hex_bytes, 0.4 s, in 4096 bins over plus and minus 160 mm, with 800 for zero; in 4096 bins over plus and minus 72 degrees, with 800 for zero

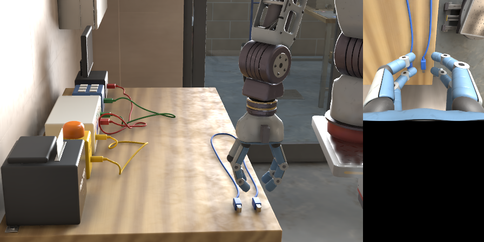R 161 487 1044, -1 100 0, 100 1 8, 31, tips 18 -24 146, 18 24 146, -18 23 147, -18 -24 147. Base. Camera 536, 0 32 95, 100 -1 0

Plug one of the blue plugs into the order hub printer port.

8027FD8437F27FF7FFD188008317ED8007B17EF8007A67E380085E7E5800800800
